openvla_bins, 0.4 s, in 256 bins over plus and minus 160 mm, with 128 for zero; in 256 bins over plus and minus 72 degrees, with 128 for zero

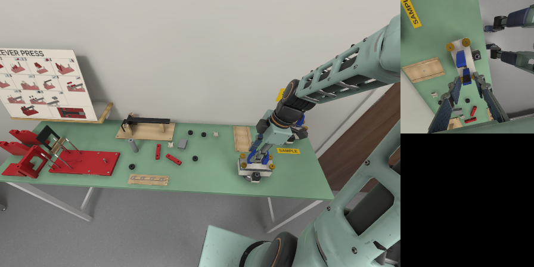R 207 74 652, -18 62 76, -7 77 -64, 36. Base. Camera 712, 0 -64 -77

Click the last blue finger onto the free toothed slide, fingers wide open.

128 108 103 128 134 123 83 128 128 128
